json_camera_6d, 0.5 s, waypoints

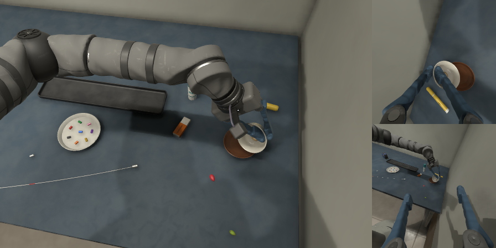R 121 266 289, 2 -58 82, 91 -32 -25, 124. L 191 24 697, 61 50 61, -78 30 54, 3. Camera 707, -3 -50 -87
{"right": {"position": [0.121, 0.266, 0.289], "rotation": [-0.407, -0.751, -0.520, 0.913, -0.319, -0.254], "gripper": 0.124}, "left": {"position": [0.191, 0.024, 0.697], "rotation": [-0.089, 0.808, -0.583, -0.784, 0.304, 0.541], "gripper": 0.003}}

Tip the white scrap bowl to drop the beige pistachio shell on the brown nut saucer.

{"right": {"position": [0.121, 0.266, 0.289], "rotation": [-0.407, -0.751, -0.520, 0.913, -0.319, -0.254], "gripper": 0.124}, "left": {"position": [0.175, 0.018, 0.706], "rotation": [-0.286, 0.906, -0.312, -0.554, 0.109, 0.825], "gripper": 0.000}}
